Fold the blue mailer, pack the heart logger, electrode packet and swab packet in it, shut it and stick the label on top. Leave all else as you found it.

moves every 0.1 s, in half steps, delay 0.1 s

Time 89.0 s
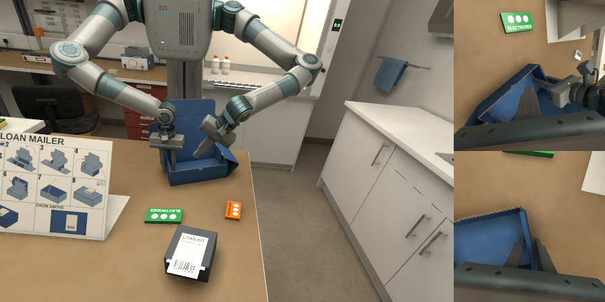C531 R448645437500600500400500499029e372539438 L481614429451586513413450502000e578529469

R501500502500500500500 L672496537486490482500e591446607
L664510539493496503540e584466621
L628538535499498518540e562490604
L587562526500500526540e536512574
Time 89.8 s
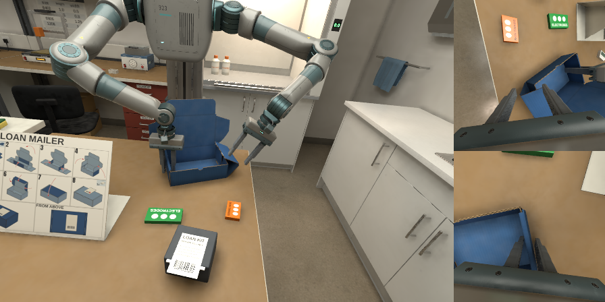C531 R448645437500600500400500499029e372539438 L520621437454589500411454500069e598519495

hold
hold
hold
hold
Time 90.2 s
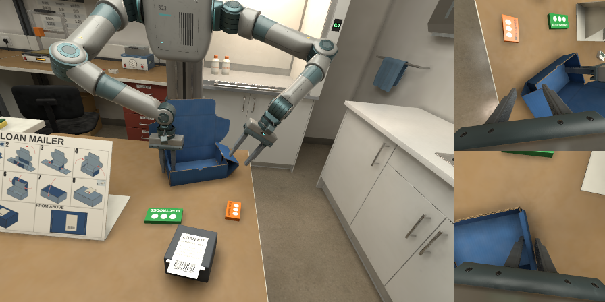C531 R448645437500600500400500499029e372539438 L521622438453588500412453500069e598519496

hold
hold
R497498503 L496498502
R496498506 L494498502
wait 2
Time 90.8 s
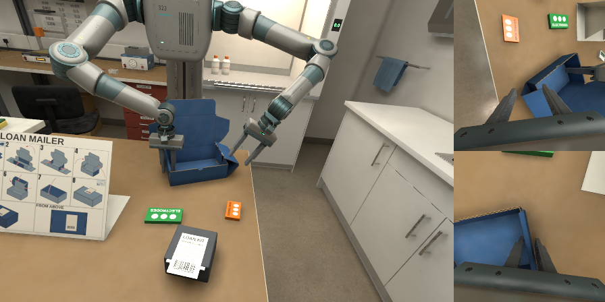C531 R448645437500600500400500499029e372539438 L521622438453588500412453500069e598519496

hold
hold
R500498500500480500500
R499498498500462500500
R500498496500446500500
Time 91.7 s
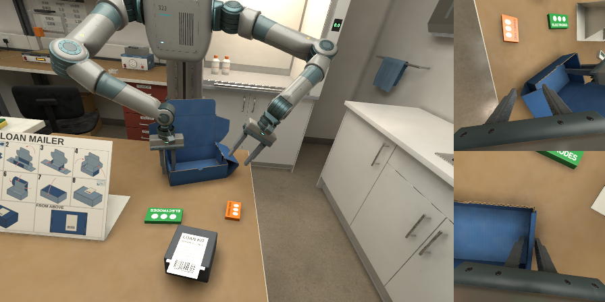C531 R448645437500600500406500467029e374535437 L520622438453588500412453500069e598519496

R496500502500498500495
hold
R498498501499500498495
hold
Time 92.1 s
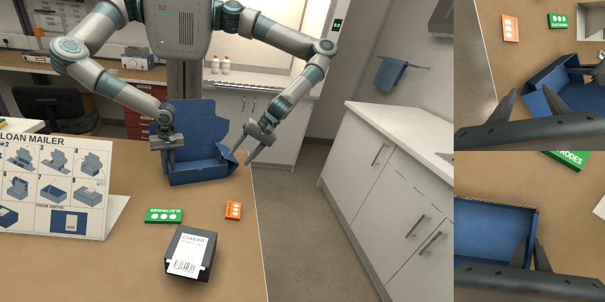C531 R448645437500600500406500465019e374535437 L520622438453588500412453500069e598519495

R499498503500500500495
R499498503500500500500
R499498503500500500497
hold
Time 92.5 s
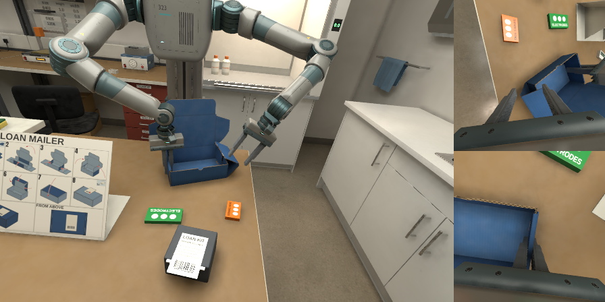C531 R448645436500600500406500465009e374535437 L520622438453588500412453500069e598519495

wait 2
R499498503500502500500
R498498505500510500500
R498498505500520500500
R499498507500526500500
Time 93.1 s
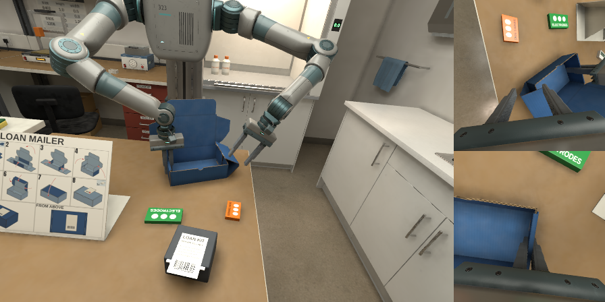C531 R448645437500600500406500466009e374535437 L520622438453588500412453500069e598519495

R499498507500530500500
R499498507500530500500
R499498507500532500500
R499498509500532500500
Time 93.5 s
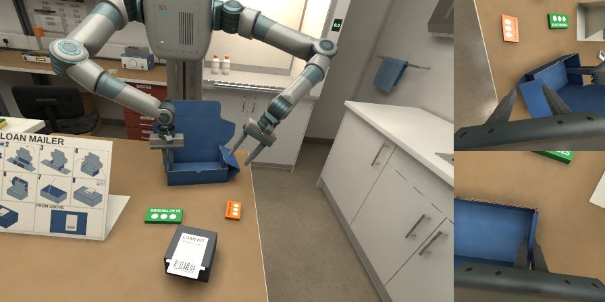C531 R448645438500600500401500484009e373538438 L520622438453588500412453500069e598519495

R499500509500530500500
R499506507500520500500
R499514503
R497516503500504500500
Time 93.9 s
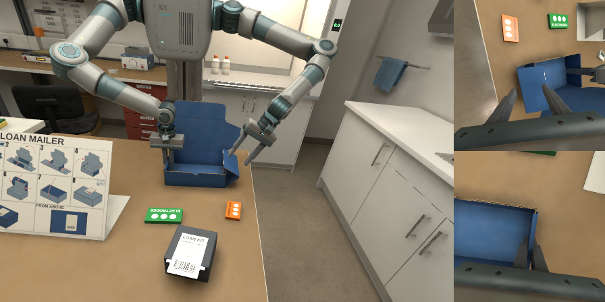C531 R448645438500600500400500498009e372540439 L520622438453588500412453500069e598519495

hold
hold
hold
R497516503500500500500 L493516509502498504500
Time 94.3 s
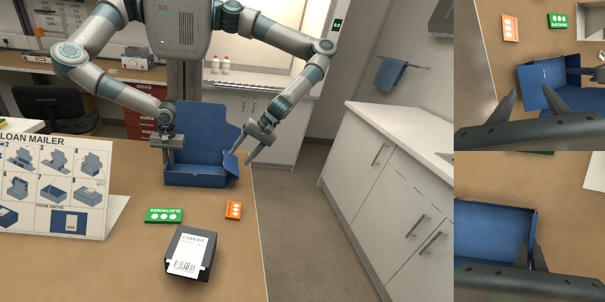C531 R448645438500600500400500499009e372540439 L520622438453588500412453500069e597519495

R499516503500498500500e509504501 L488532518501496508500
L482544519499496509500
L472544512499498507503
L445530504
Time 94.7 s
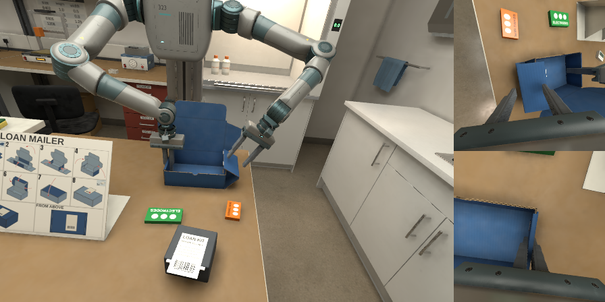C531 R448645438500600500400500498009e373539438 L519626440451587500413451498069e597522496

L420516501500500496500
L416510501501500476500
L431512501501500456494
L461518499500500448500
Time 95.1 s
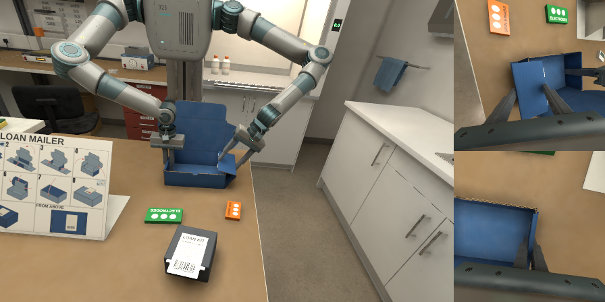C531 R448645438500600500400500498009e373539438 L509630440452588500412452498073e593526490

L483524496499500451479
L498528496499498457500
L505528496500498463496
L508530499500500470500e457518455
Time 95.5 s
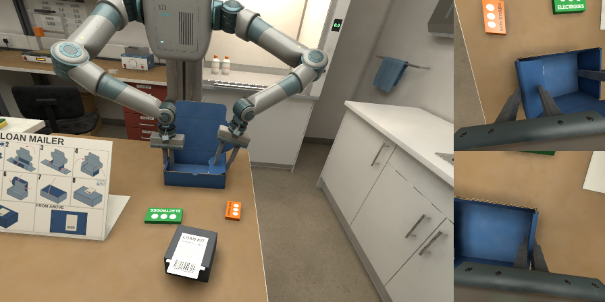C531 R448645438500600500400500498009e373539438 L504635440481598500402481498042e582530476

L511532500502500473493e459518461
L513530501501500476500e464516467
L513528501500500480492e470516476
L514528503e479516487
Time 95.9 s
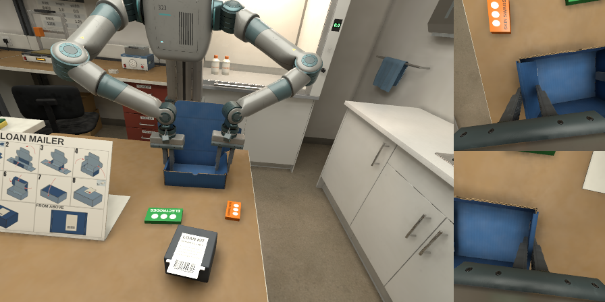C531 R448645438500600500400500498009e373539438 L506639440494600500400494498035e578532471

L512530502499500494489
L510524502
L503514501499500498483
L503504501
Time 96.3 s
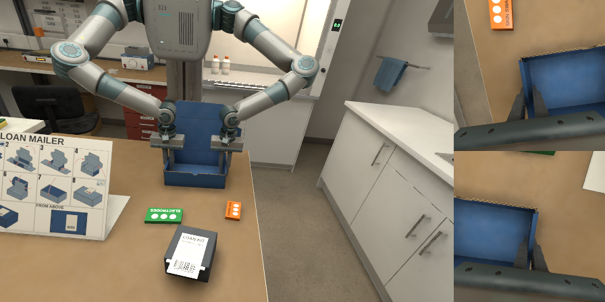C531 R448645438500600500400500498009e373539438 L508644440500600500400500498017e575534470

hold
hold
R499508503499500498527 L496502500500500500497
R499500503
R499498503
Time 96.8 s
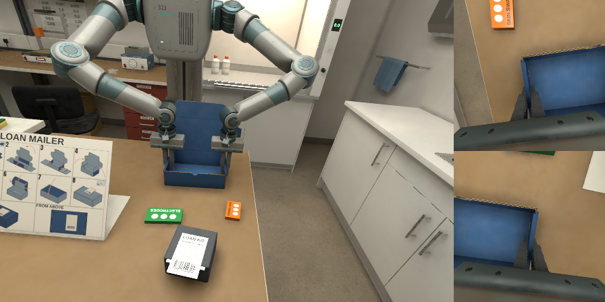C531 R448645438500600500400500498010e373539438 L508644440500600500400500498008e575534470

R499484503 L498502501500500500505
R499446503
R498402501
R498368501e481418471
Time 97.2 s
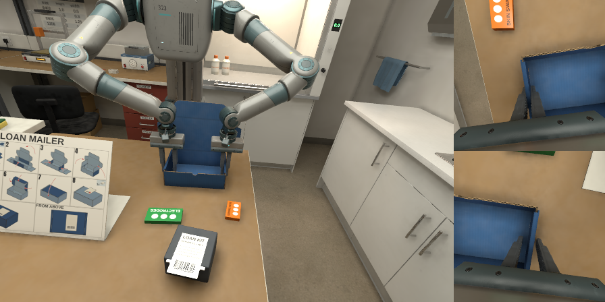C531 R448643439500600500400500498036e372538438 L508644440500600500400500498008e575534470

R506364499503498497500e480418474
R552400489512494473500e471454488
R605444477522490445500e466508508
R644476467529488425500
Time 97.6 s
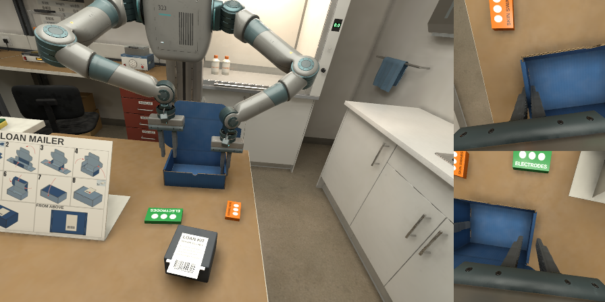C531 R451623438504600501400504497036e368526434 L508644440500600500400500498008e575534470

R660486458530488413495
R662486452530488411500
R658486452528488412495
R648492461522492425500
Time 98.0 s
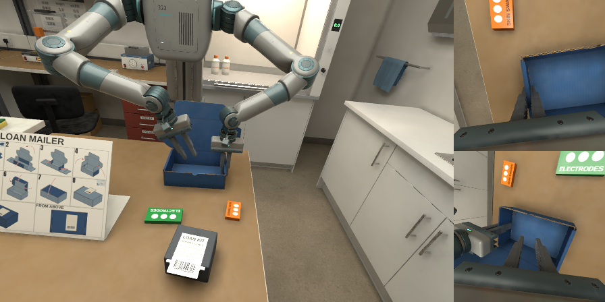C531 R475619432544587520412546495031e366537438 L508644440500600500400500498008e575534470

R638504472516494441495
R626516485510498463500
R613528495505500481495
R581536500
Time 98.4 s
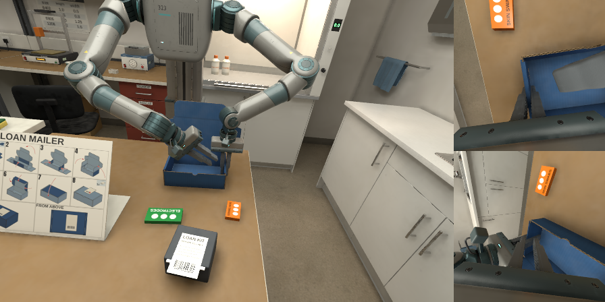C531 R501620426571562533434575498016e385556447 L508644440500600500400500498008e575534470

R543540503499502498495
R512540503 L496508502
R499536503497500499497 L496514502
R494532502 L496520502
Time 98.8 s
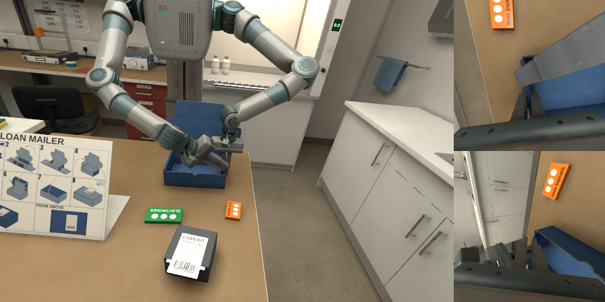C531 R509625427572561533436577499010e392558449 L508644440500600500400500498008e575534470

R495538504500500500497 L496526502
R494546502 L496532502
R497548503 L497536503
R497548503 L497534503500502500505
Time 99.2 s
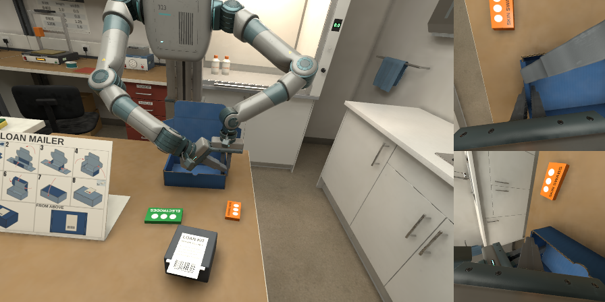C531 R508627426574559532438578498000e393560451 L508645440501600500400501497009e575535470

hold
hold
hold
hold
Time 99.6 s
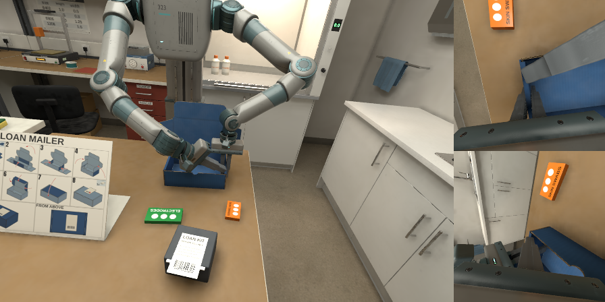C531 R507628426575557532440580498000e393561452 L508647440500600499400500497009e575536470

hold
L497520503502500499500
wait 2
L496502502502500499510
L496486502502500499505
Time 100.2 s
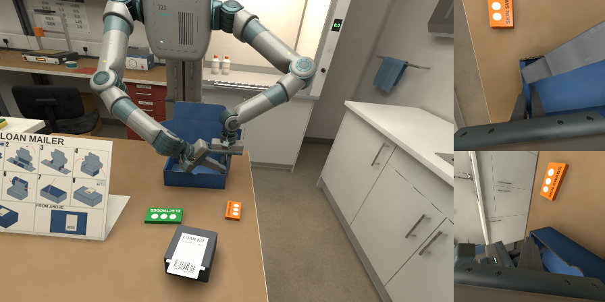C531 R508628426575557532440580498000e393561452 L508647440500600499400500497014e575536470

L500478496
L498480496
hold
R498524512
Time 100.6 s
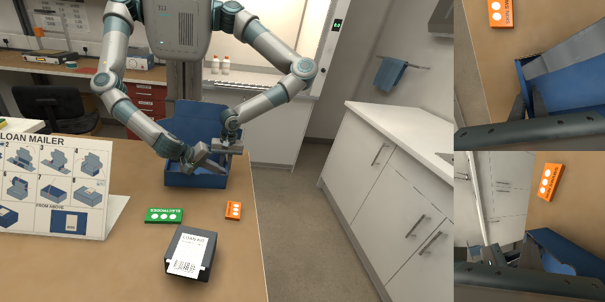C531 R507630425575558532439579499000e393562452 L508646440499600500400499497016e575536470

R501512513
R504494509
R503464501
R498454501
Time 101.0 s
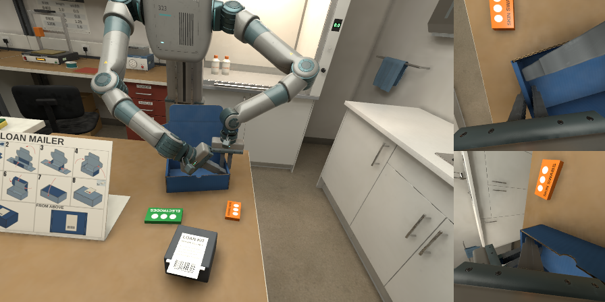C531 R508631426573560532436577499000e394562452 L509645439500600500400500497014e575535470

R490446502 L495500504500500500497
R475440502500498500500 L497500503500500500521
R444442500
R413450500498500505500
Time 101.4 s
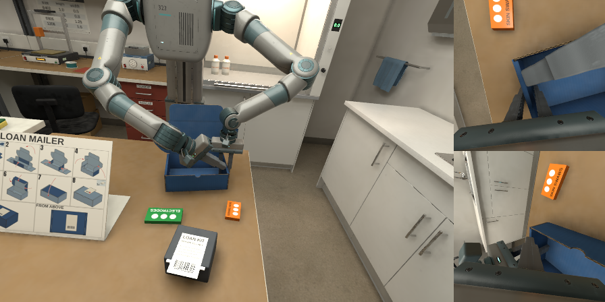C531 R506623426572561532436577499000e389558449 L508645440500600500400500497035e575535470

R388470507489506526500
R374486517479512548500 L496496502
R367498524472516566500 L498476501
R363504526469518574500 L499448503e508470492
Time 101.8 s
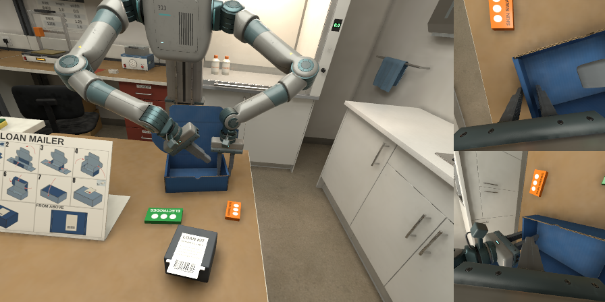C531 R486618428559578522421561496000e369543440 L508644440500600500400500497035e576535470

R359506527469516576500e489380453 L501422502
R355506532471514575540e509408466 L499408503
R353506539476512571500e518430475 L499402503
R355506547483508566500e523446482 L496400502
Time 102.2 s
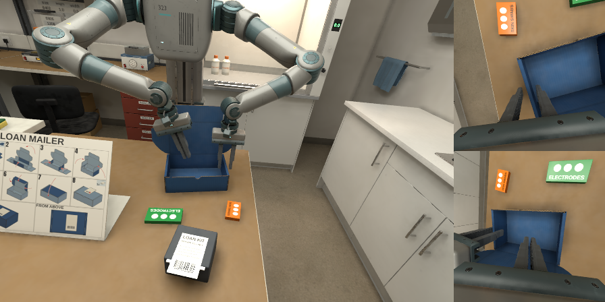C531 R463619433523597504403523496037e367525434 L508631440500600500400500497035e579527470

R383506541490504552500 L496418502
R427504527 L498450501
hold
hold
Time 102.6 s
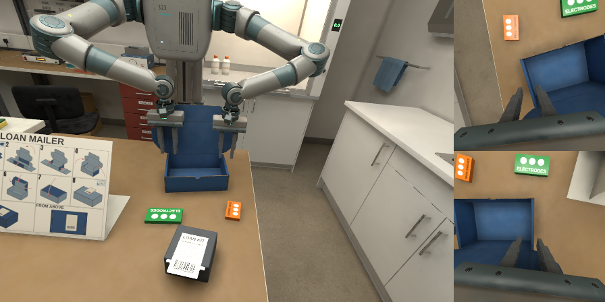C531 R449620438502600499400502498040e369521433 L508620440500600500400500497035e581522470

hold
hold
L497498503
R498500486500494500500
R500504450500480500500
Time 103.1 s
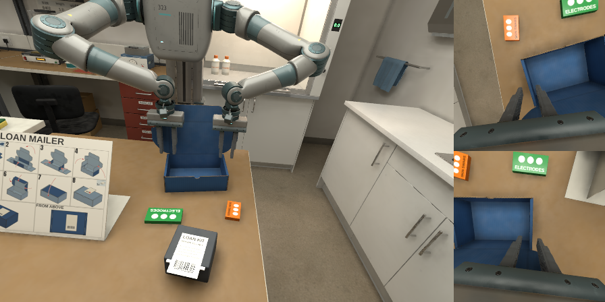C531 R448620438501600500400501498040e369521432 L508620439500600500400500497035e581522470

R501506430500472500500
R501504445500478500500
R499522472500488500500
R499562492
